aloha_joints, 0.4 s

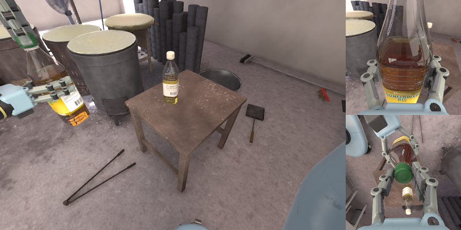R joints 69 -17 44 -7 -112 107, 643 -72 438, -1 0 -100, 100 -8 -1, 35. L joints 43 -11 36 80 -60 80, 647 -89 313, 34 -93 -14, -94 -34 1, 73. Torso joints 416. Camera 133 -57 564, 50 -49 -71, -70 -71 0
[0.744, -0.191, 0.633, 1.392, -1.049, 1.393, 0.70, 1.204, -0.292, 0.769, -0.126, -1.948, 1.872, 0.34, 0.416]

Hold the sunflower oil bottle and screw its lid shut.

[0.727, -0.197, 0.664, 1.376, -1.031, 1.405, 0.96, 1.199, -0.292, 0.785, -0.125, -1.953, 1.892, 0.25, 0.416]
